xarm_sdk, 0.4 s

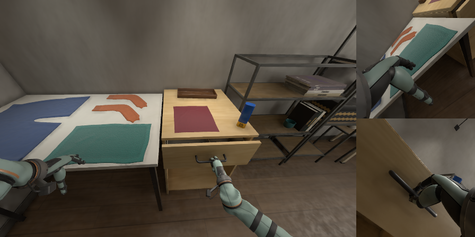R 585 -231 685, 76 0 -64, 64 -1 76, 0, tips 13 35 103, 18 43 104, 2 40 104. L 462 319 851, 0 0 -100, -100 0 0, 81, tips 13 10 103, 18 -89 104, 3 -90 105. Base. Head -5 22. Camera 235 -8 1258, 79 -8 -61, -8 -100 2
right.set_servo_cartesian([584.7, -231.0, 684.5, 130.1, -0.4, 89.7])
right.set_gripper_position(0)
right.move_thumb(12.6, 35.1, 102.6)
right.move_index(17.9, 43.2, 104.4)
right.move_middle(1.9, 40.3, 103.9)
left.set_servo_cartesian([462.3, 318.7, 850.8, 179.8, -0.1, -90.1])
left.set_gripper_position(850)
left.move_thumb(12.7, 10.4, 103.3)
left.move_index(17.8, -89.0, 104.3)
left.move_middle(3.4, -89.5, 105.3)
base.move(0.0, 0.0, 0.0)
head.move(-4.9, 21.9)

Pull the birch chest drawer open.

right.set_servo_cartesian([549.3, -230.7, 688.0, 130.0, -0.2, 89.7])
right.move_thumb(15.9, 58.3, 90.0)
right.move_index(16.5, 25.8, 95.7)
right.move_middle(4.6, 34.1, 100.3)
left.set_servo_cartesian([460.9, 318.9, 851.5, 179.9, -0.1, -90.0])
head.move(-4.8, 21.9)
